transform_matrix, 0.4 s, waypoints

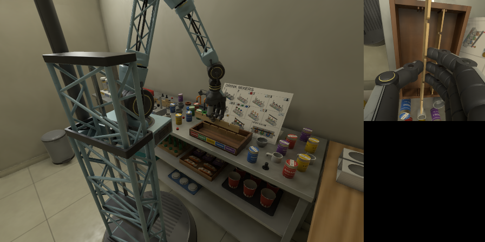R 405 -263 939, 13 0 -99, 96 -24 12, 0, tips 0 -12 176, 30 11 178, 0 10 178, -30 10 178. Base. Camera -435 -510 1367, 78 43 -46, 47 -88 -3
matrix: 0.236 0.963 0.129 0.405 0.971 -0.238 0.001 -0.263 0.032 0.125 -0.992 0.939; gripper: 0.000; thumb: 0.000 -0.012 0.176; index: 0.030 0.011 0.178; middle: 0.000 0.010 0.178; ring: -0.030 0.010 0.178
base: 0.000 0.000 0.000

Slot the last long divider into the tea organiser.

matrix: 0.240 0.963 0.122 0.393 0.971 -0.241 -0.004 -0.283 0.025 0.120 -0.992 0.903; thumb: 0.000 0.000 0.171; index: 0.030 0.005 0.175; middle: 0.000 0.003 0.176; ring: -0.030 0.003 0.175
base: 0.000 0.000 -0.001
